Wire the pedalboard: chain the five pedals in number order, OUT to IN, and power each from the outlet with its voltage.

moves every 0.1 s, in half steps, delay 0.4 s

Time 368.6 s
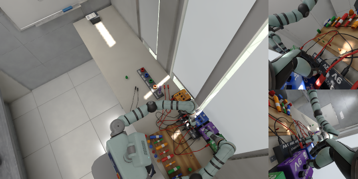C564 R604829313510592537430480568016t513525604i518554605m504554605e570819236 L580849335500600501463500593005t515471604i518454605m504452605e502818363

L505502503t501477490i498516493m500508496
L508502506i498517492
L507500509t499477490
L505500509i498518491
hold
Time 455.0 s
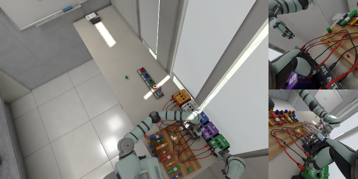C564 R609827278500600500452500587021t513523604i518556605m503556605e589809200 L588850316500600500449500586002t513468604i518455606m502451606e508822342

R503502503 Lt498469481i496526485m504513493
hold
Lt498468480i495528484m503514493
R501500504t500496500i500504500m501504500 L508508512t499469480i495528484
R486500508500502500500t500493500i500507500m501507500 L500508506t497478488i496520490m500509496
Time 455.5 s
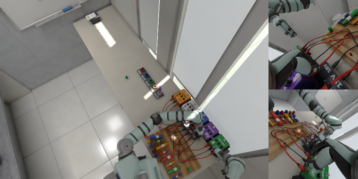C564 R609827278500600500452500587021t513523604i518556605m503556605e589810201 L590849317499600499449500586000t521464603i519456606m500453605e511820339

R468500513500504500500 L490508503t493497498i498502498m499499499
R451500518498504501500 L490508501t492511501i499490499m499493500
R435498520498504501500 Lt492514501i499487499m500492500
R427496520501506502500 L494504502t492516502i500488499m501493500
R427498520502506501500 L494494500t493512502i499493500m501494501
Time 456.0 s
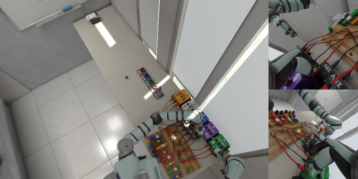C564 R608827278500600500452500588027t512520604i518559605m503560605e589810200 L590849317500600500449500586000t521464603i519456606m504453605e510820340

R429500520500506500500 L493484496t499503501i500499500
R428500518500506500500 L490470492t501498500i500502500
R426500518501506502500 L486450495500498500500m499501500
R427502520501506502500 L481434499500494500500m499502500
R427502522500506500500 L463424508500490500500
